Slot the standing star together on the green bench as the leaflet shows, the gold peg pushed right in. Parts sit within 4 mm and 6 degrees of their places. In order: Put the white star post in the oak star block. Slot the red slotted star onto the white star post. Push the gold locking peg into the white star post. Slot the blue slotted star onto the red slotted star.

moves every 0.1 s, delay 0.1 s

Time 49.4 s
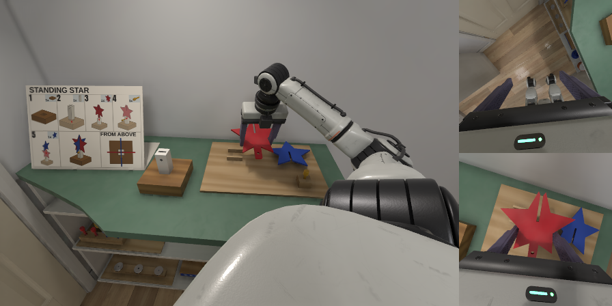C535 R520597405494592539600503508089e575567334 L412549270500600500551500586128e405502198 E440535

R513503481514502499500
R500512476512506499500
R483517475509510499500
R468517479506511499500
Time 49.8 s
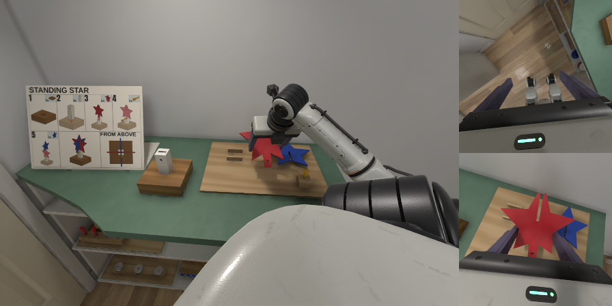C535 R525598396496581558600501506089e581580319 L412549270500600500551500586128e405502198 E440535

R460508485505509500500
R458497489506506500500
R458488493507504500500e471482537
R460482496508502500500e467481535
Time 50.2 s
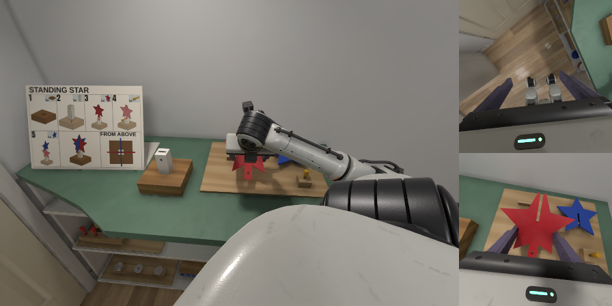C535 R509601389506575566600500491089e575575330 L412549270500600500551500586128e405501198 E440535

R464481499508501500500
R470482500507500500500
R474482501506499500500
R476484500505499500500e472502510
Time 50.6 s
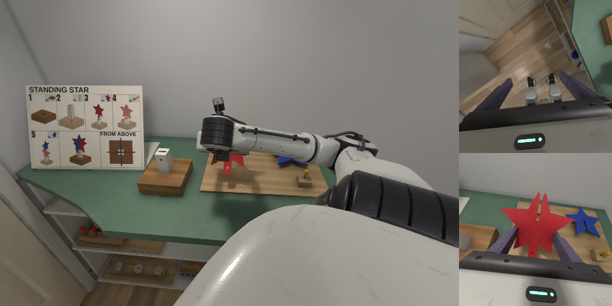C535 R494593389509566575599500488089e561566343 L412549270500600500551500586128e405501198 E440535

R476486500505500500500e474496511
R477486500505499500500e479482513
R480486500505499500500e483471514
R482488500504500500500e482471512
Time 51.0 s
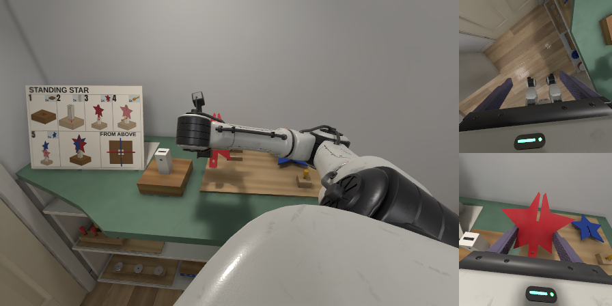C535 R483586389509559580599500489089e549564348 L412549270500600500551500586128e405501198 E440535

R483489500504500500500e483472510
R482489500504499500500e481471508
R481487500505499499500e479472507
R478486500505500499500e475473506
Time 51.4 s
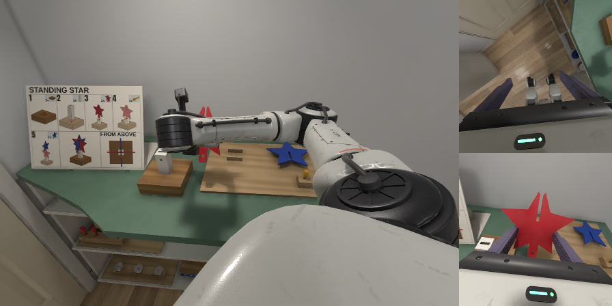C535 R475581389509553584599500489089e541551353 L412549270500600500551500586128e405502198 E440535

R477486500505500500500e474474504
R470485500507500500500e467473501 Le500500500
R462484500510500499500e456474498
R457487500511500498500e452481495
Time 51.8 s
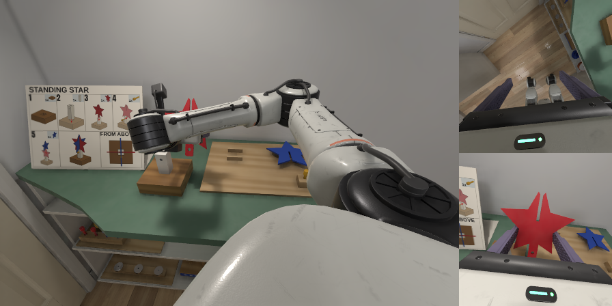C535 R464575389510545589599501488089e528539355 L412549270500600500551500586128e405501198 E440535

R457495500511499498500e452492491
R465500499509499499500
R475501499506499500500
R486501499503499500500
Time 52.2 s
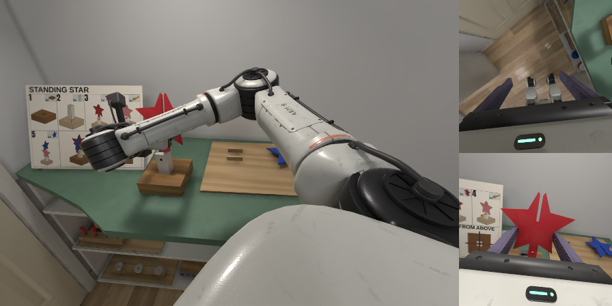C535 R447571389512530595599500488088e508534352 L412549270500600500551500586128e405501198 E440535

R495501500
hold
hold
hold
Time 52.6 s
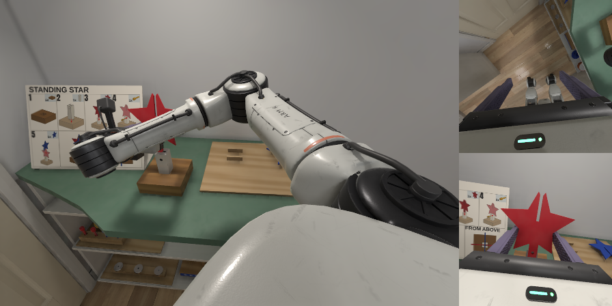C535 R443571389511528596599500489088e504535351 L412548270500600500551500586128e405501198 E440535

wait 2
R500501502501500500500
R500503504
R501503505
R501502505
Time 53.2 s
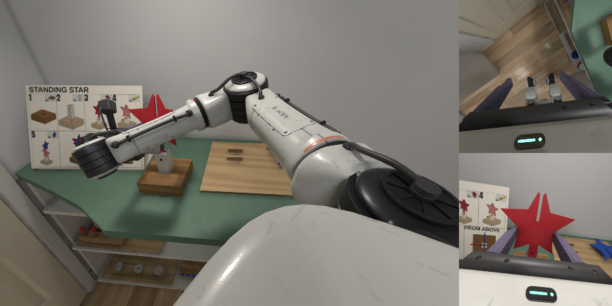C535 R443572390511527596599500489088e504536351 L412548270500600500551500586128e405501198 E440535

R500503504
R500504503
R500503503
R500501503
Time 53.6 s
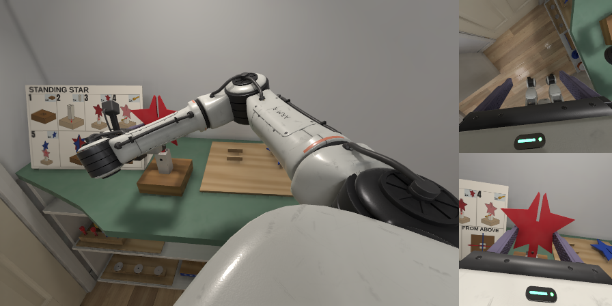C535 R444573392511527596599500489088e505536351 L412548270500600500551500586128e405501198 E440535

R500501503
R500500503
R500500502501500500500
R500499501502500500500
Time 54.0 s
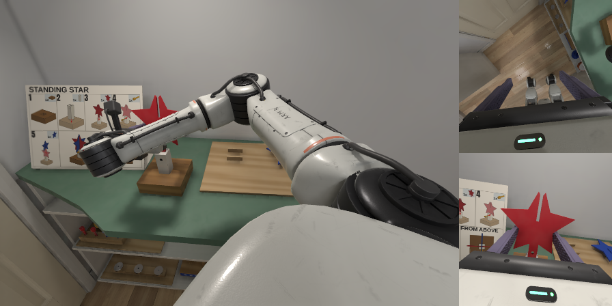C535 R444574393511527596599500489088e505536351 L412548270500600500551500586128e405501198 E440535

R500500499504500500500
R500500497506500499500
R500500495507500499500
R498501494507500499500e489495496 Le500499500
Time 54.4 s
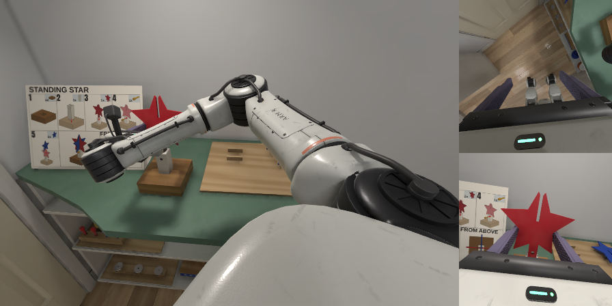C535 R444574393511521597599500489088e504537351 L412548270500600500551500586128e405501198 E440535

R499501494507500499500e486486494
R500501495506500500500e485486493
R500502496505500500500e485486492
R500502497505500499500e486487492
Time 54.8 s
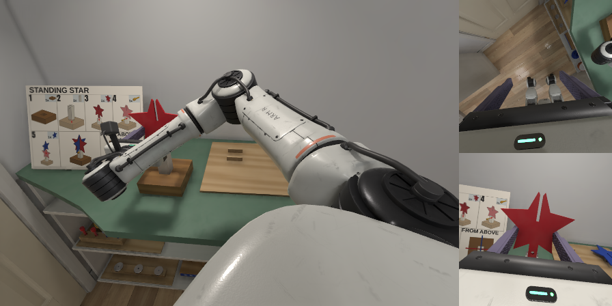C535 R443574390511511599599500489088e499534349 L412549270500600500551500586128e405501198 E440535

R499501497504501499500e486491492
R499502496504501500500e486494492
R500503496504500500500e487495492
R500503497503500499500e491496494
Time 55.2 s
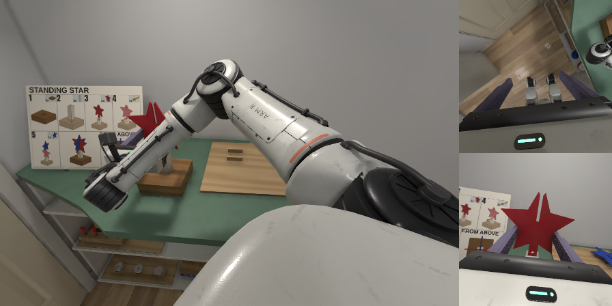C535 R443575389512503599599500488088e492530345 L412549270500600500551500586128e405501198 E440535

R500504498502500500500e492499495
R500505499502500500500e493502496
R500506500
R500505500
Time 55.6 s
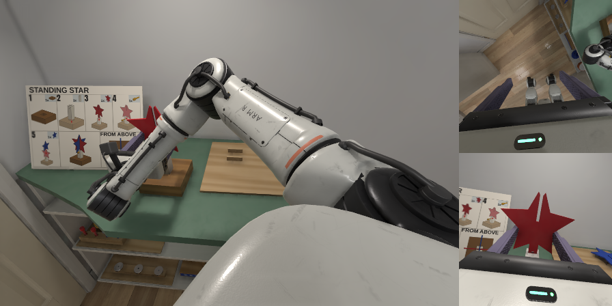C535 R443577388511499599599500489088e488529343 L412549270500600500551500586128e405501198 E440535

R500505500
R500506500
R500506500
R500505500
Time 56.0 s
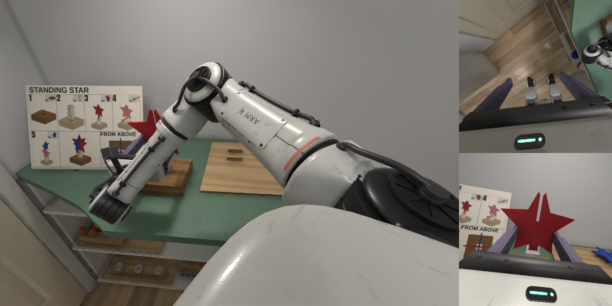C535 R443579388511499599599500489088e488531342 L412549270500600500551500586128e405501198 E440535

R500505500
R500505500
R500504500
R500502500
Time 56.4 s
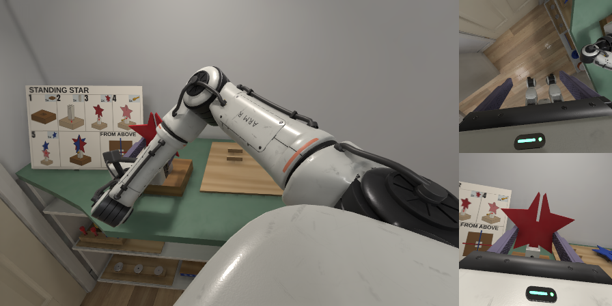C535 R443582388511499599599500489088e487532342 L412549270500600500551500586128e405501198 E440535

hold
hold
R500500500
hold
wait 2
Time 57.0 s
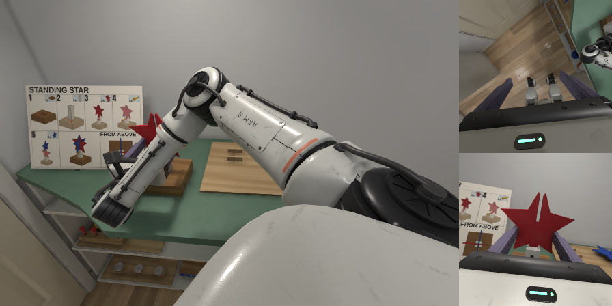C535 R443582388511499599599500489088e487532342 L412549270500600500551500586128e405501198 E440535

R500501500500500500526
R499501500
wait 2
R500500500
R500499499
